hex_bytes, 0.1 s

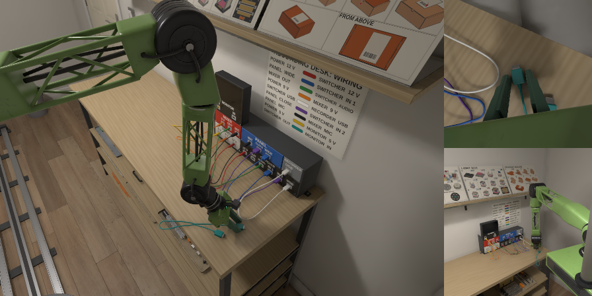R 68 850 573, 60 80 -8, -14 0 -99, 29. Base. Camera 1676, 1 65 76, 100 -1 0

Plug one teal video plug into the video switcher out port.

800800800800800800FEE800800800
